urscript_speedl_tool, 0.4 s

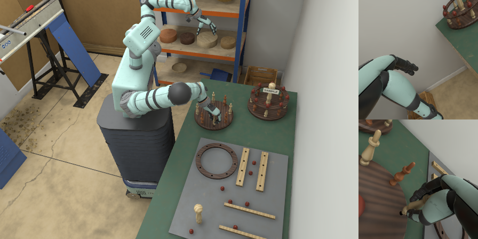R 102 1066 922, 0 100 0, 81 -1 -59, 11, tips 12 28 104, 20 51 105, 5 51 105. L 92 867 1438, 0 100 0, -99 0 10, 81, tips 13 10 103, 18 -89 104, 3 -90 105. Base. Camera 2014, -6 75 66, 100 8 0

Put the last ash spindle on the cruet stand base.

speedl(in_tool([-0.004, 0.002, 0.023, 0.00, 0.00, 0.00]), a=5) # right
rq_move(255) # right
set_thumb([-0.006, 0.002, 0.002]) # right
set_index([0.000, 0.000, 0.000]) # right
set_middle([0.000, 0.000, 0.000]) # right
speedl(in_tool([0.000, 0.000, 0.000, 0.00, 0.00, 0.00]), a=5) # left
rq_move(0) # left
set_thumb([0.000, 0.000, 0.000]) # left
set_index([0.000, 0.000, 0.000]) # left
set_middle([0.000, 0.000, 0.000]) # left
set_base([0.000, 0.000, 0.000])
